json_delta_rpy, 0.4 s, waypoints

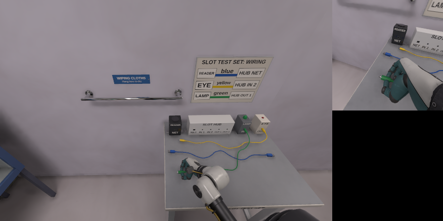R 362 -233 29, 17 47 -87, 94 -35 0, 2, tips 19 33 107, 18 55 109, 7 44 63, -10 41 57, -22 41 51. Base. Camera 73 -35 706, 73 -29 -62, -37 -93 0

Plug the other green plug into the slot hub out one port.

{"arm": {"position": {"x": 11.4, "y": -40.5, "z": 32.9}, "rotation": {"roll": 0.1, "pitch": -0.1, "yaw": -13.0}, "grip": 0.00, "thumb": {"thumb_x": -0.3, "thumb_y": 7.1, "thumb_z": -4.9}, "index": {"index_x": 3.1, "index_y": -11.4, "index_z": -7.2}, "middle": {"middle_x": 0.0, "middle_y": 1.0, "middle_z": -0.9}, "ring": {"ring_x": -1.0, "ring_y": 1.0, "ring_z": -0.9}, "little": {"little_x": 0.2, "little_y": 0.5, "little_z": -0.6}}, "base": {"forward": 0.8, "left": 0.2, "turn_left": 0.0}}
